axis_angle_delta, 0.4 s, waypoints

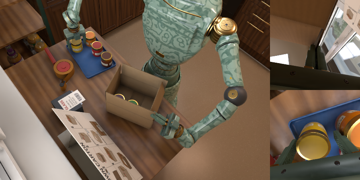R 396 -447 52, -1 -1 -100, -92 39 0, 88. L 551 204 183, 21 -88 43, 97 23 0, 2. Base. Camera 966 305 1054, -46 -24 -86, -59 80 9

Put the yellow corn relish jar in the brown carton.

right position: 0.0 0.0 0.0; rotation: 0.92 0.07 -0.38 0.2; gripper: 5.5
left position: -0.1 0.0 0.1; rotation: 0.33 -0.93 0.18 0.3; gripper: 0.0
base: 0.0 -0.1 0.0
